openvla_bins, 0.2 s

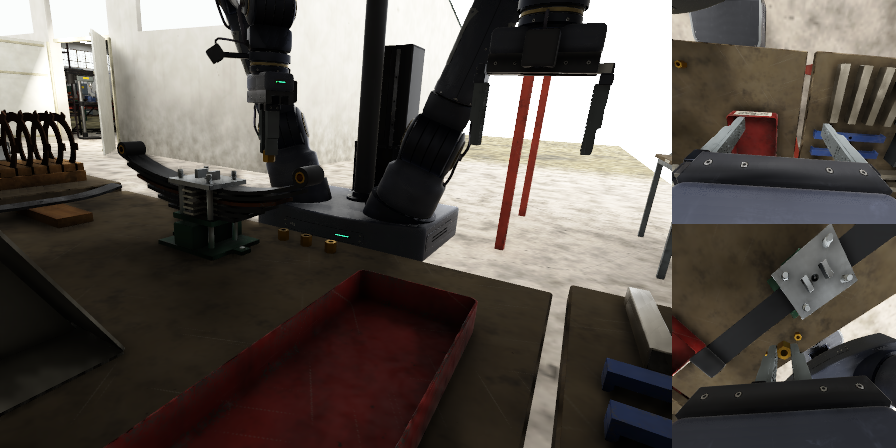R -117 -134 703, -5 96 28, -45 -27 85, 18. L 230 -101 480, -5 96 28, 85 19 -49, 110. Base. Camera 258, 5 -96 -28

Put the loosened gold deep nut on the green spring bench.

157 130 122 124 209 152 29 128 128 128 128 128 128 255 128 128 128
